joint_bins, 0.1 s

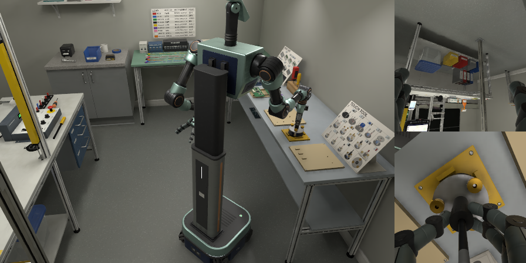R joints 23 1 74 1 -96 -21, 546 -248 961, 1 0 -100, 94 35 1, 19, tips 0 -19 145, 12 18 146, -12 18 147. L joints -41 7 102 2 -111 84, -27 299 882, -76 10 -64, -14 -99 0, 126, tips 0 75 145, 12 -74 147, -12 -74 147. Torso joints 920. Base. Camera -1155 -889 1964, 61 58 -54, 68 -73 -1

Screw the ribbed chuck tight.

128 128 129 128 128 170 10 128 128 128 128 128 128 128 128 128 128 128 128 128 128 128 255 128 128 128 128 128 128 128 128 128 128 128 128 128
